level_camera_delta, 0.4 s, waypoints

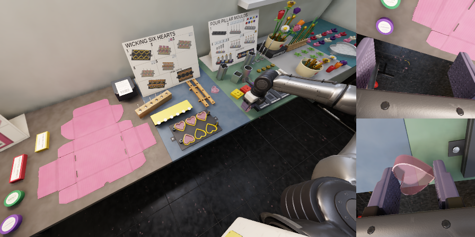R 383 561 437, 0 100 0, 88 0 47, 43. L -603 355 49, 0 100 0, 79 0 61, 94. Camera 1398, 0 85 53, 100 0 0

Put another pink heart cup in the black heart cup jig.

R450471474500466500493 L500500500
